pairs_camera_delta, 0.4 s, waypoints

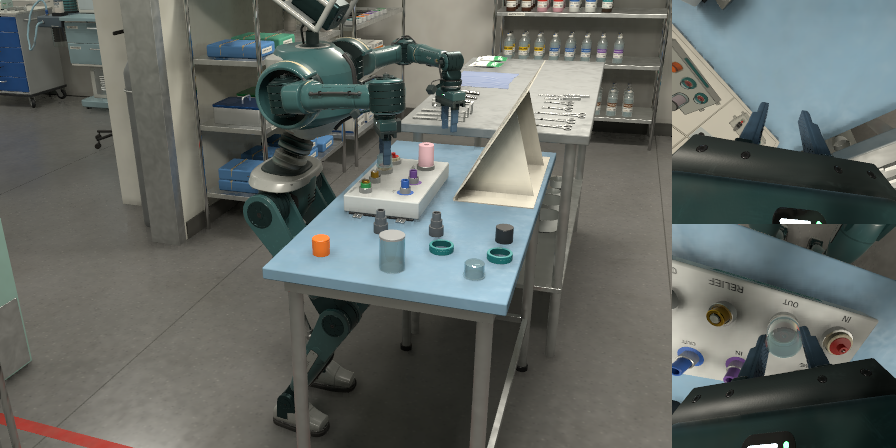R 142 -192 2088, 3 92 39, -13 -38 91, 43. L 367 -315 2326, 3 93 38, -39 -34 86, 43. Base. Camera 728, -3 -92 -38

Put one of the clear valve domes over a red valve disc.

R: position x=+0 y=+6 z=+3 grip=-6
